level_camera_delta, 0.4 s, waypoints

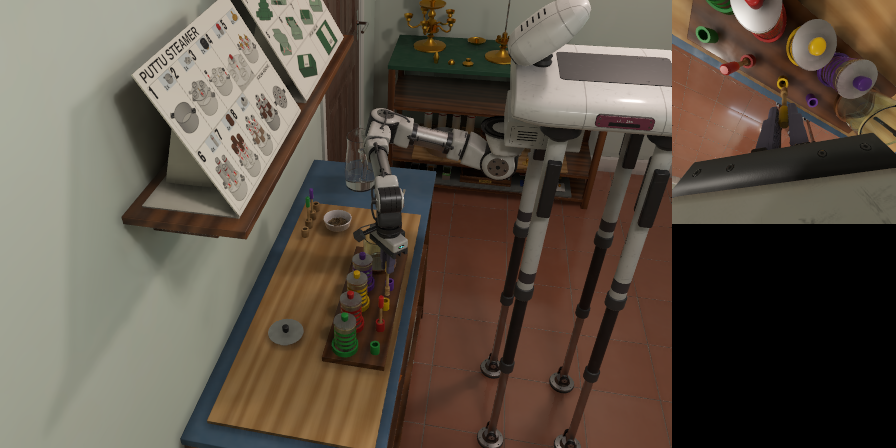R 117 1147 1323, 1 100 -1, -54 1 84, 13. Base. Camera 2113, -1 60 80, 100 2 0

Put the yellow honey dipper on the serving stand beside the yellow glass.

R495520495500500501496 B500499500
